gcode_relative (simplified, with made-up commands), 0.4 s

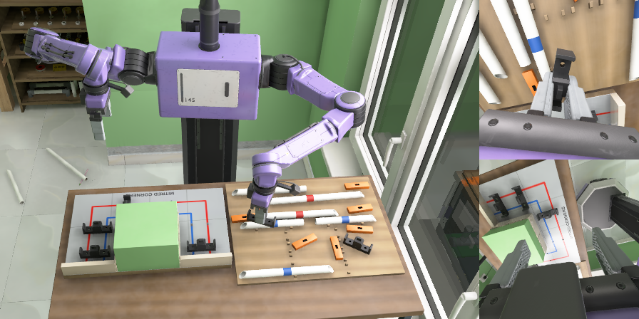R 384 -289 332, 0 0 -100, -100 0 0, 94. L 512 175 100, 0 0 -100, 95 -32 0, 21. Base. Camera 1578 57 1349, -72 3 -69, 0 100 4

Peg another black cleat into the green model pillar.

T2 G91 G1 X-15.0 Y-109.5 Z-6.8 A0.1 B0.0 C14.1 S0.0
